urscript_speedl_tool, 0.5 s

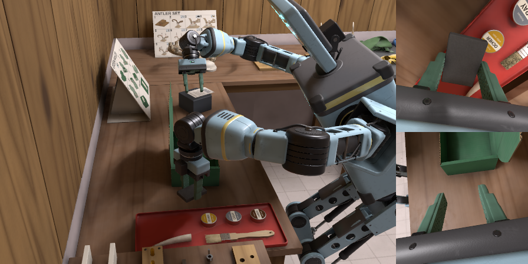R -11 592 1416, 10 74 -66, -99 1 -14, 48. L -15 692 892, 0 100 0, 61 0 -79, 49. Base. Camera 791, 0 49 87, 100 -1 0

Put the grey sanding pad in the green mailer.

speedl(in_tool([0.000, 0.000, 0.000, 0.00, 0.00, 0.00]), a=5) # right
rq_move(143) # right
speedl(in_tool([0.204, -0.109, -0.034, 0.01, -0.01, -1.33]), a=5) # left
rq_move(164) # left
set_base([0.000, 0.000, 0.000])
